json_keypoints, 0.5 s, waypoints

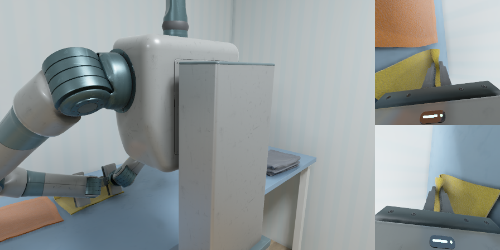R 663 -64 26, 91 0 -41, -41 1 -91, 14. L 661 76 27, 91 -1 -41, 41 -1 91, 13. Base. Camera -443 455 563, 69 -69 -22, -71 -71 1
{"right": {"points": [553.5, -64.3, 75.4, 669.9, -64.2, 41.8, 656.2, -64.0, 11.1]}, "left": {"points": [551.9, 76.9, 76.1, 668.1, 76.2, 41.9, 654.7, 76.3, 12.0]}, "base": [0.0, 0.0, 0.000]}

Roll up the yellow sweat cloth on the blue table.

{"right": {"points": [550.1, -64.1, 85.3, 666.1, -64.1, 48.6, 647.8, -63.9, 12.9]}, "left": {"points": [548.5, 77.2, 85.6, 666.1, 76.4, 52.0, 644.4, 76.5, 9.5]}, "base": [-0.1, -0.3, 0.000]}
